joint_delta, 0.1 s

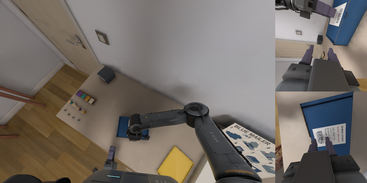R joints 54 6 -109 103 -68 -41 92, 201 40 985, 0 11 -99, 100 -1 0, 30. L joints -59 14 -37 94 48 44 -74, 93 161 1021, 99 -1 -17, -17 0 -99, 50. Torso joints 692. Base. Head 5 69. Camera 216 5 1799, 36 3 -93, 9 -100 0

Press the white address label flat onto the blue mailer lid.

R500500500499500501499500 L501500500500500500500500 E501500
